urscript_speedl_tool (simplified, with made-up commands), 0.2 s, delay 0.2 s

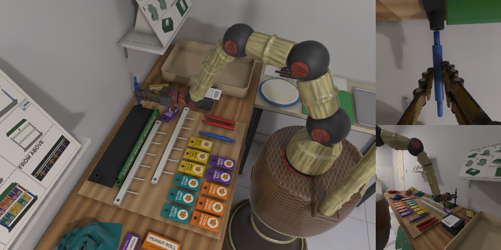R -213 918 986, -94 16 29, -30 0 -95, 19. Base. Camera 1832, 2 76 65, 100 -2 0

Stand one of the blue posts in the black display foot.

speedl(in_tool([0.012, 0.003, -0.005, 0.00, 0.00, 0.00]), a=5)
rq_move(254)
set_base([0.000, 0.000, 0.00])
